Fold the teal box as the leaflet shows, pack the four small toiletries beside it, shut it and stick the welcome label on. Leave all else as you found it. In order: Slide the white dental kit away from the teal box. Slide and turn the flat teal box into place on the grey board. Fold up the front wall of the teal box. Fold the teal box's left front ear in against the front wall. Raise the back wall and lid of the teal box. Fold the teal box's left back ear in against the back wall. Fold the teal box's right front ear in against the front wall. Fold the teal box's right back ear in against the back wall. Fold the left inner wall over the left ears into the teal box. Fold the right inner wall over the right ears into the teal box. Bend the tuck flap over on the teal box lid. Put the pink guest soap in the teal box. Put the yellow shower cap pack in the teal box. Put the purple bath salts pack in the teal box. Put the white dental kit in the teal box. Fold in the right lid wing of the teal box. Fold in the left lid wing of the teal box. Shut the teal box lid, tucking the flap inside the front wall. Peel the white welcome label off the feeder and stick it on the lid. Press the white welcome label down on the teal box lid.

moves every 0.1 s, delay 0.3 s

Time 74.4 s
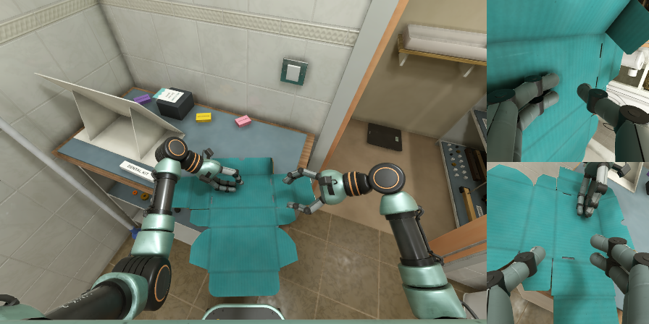C553 R537636326419556518497465594051t500466646i512533647m488533647e598624237 L496654344574567498567426497020t500519646i512482647m488482647e451624267 E500552

R508538471513496506500 Li500482502m500482502
R507541471514496506500
R503539473513496505500
R484524483508497503500 Li500482502
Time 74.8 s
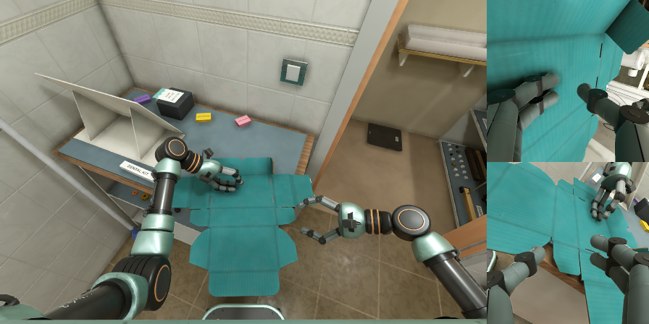C553 R546646308412540524498444583051t500466646i512533647m488533647e614611218 L496654345574567498567426497020t500519646i512482647m488482647e450624268 E500552

R465508495
R456500501
R458497503
R469488507497500499500 Lm500481503
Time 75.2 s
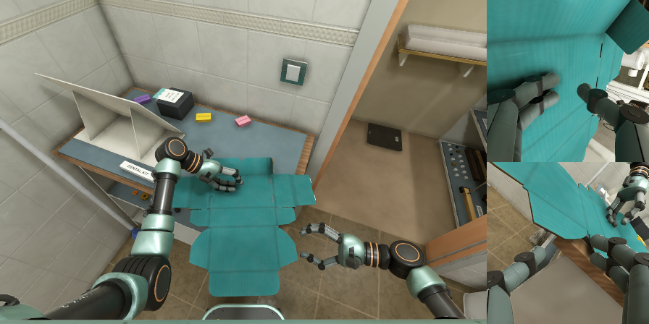C553 R545660297408529526499431572051t500466646i512533647m488533647e605614209 L496654345574567498567426497020t500519646i512482647m488482647e450624268 E500552

R483477512494500498500
R491472515492500498500
R492471519492501499500t500501500
R493474522491502498500
